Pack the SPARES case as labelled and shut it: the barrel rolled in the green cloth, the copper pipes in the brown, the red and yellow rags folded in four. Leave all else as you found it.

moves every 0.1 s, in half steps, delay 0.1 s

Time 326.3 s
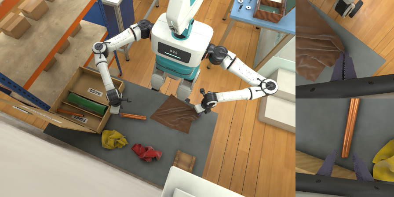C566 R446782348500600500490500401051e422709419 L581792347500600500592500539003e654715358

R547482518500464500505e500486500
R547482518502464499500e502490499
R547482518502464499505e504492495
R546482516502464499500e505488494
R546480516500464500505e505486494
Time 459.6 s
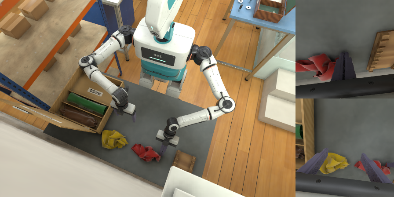C566 R459758330499600491592498462100e409704390 L514794279479584449593500462002e598722335

R509500506506522481500 L499460508508500504500
R511500505506522481500 L499462508508500504500
R511498505506522481500 L499462506508502504500
R511498505506522481500 L500460507506500505500
R511500505505522479500 L498458511508496504500
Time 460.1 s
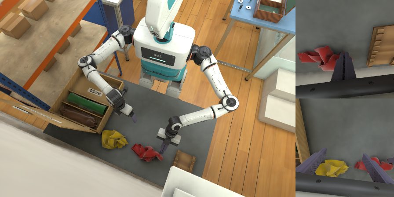C566 R462757331514599495582485444110e407707392 L513784281475586455592506461002e601717335

R511500505505522479500 L498456514508494501500
R511500505506522481500 L497456517508494501500
R511498502506522481500 L497456517507492503500
R512498504506522481500 L499454516507492503500
R510498503504522482500 L499456516508492501500
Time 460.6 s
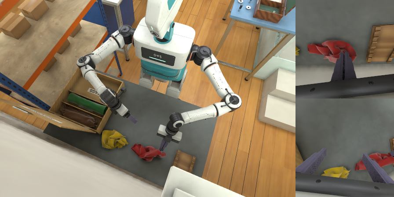C566 R465757332531595495564475428110e403712396 L513772285475588459594511467002e601712335

R510496503504522482500 L497456517508492501500e494474495
R510498503505522479500 L497456517507492500500e493472497
R510498503505522479500 L497456517508492501500
R510498503506522481500 L498454518508492501500
R511496502506522481500 L502452520508492501500
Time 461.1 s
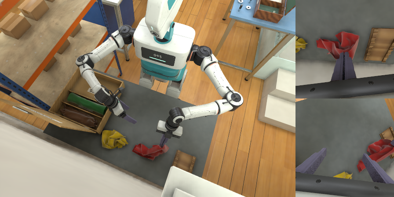C566 R467757333547588491542469415110e398716401 L512760290477590464596515475002e600706335

R510498503506522481500 L505452524508490501500
R510498503505522479500 L504452527507488503500
R510496500505522479500 L505450528507488503500
R508496501506522481500 L507450527508488501500
R508496501506520481500 L507450527508486501500
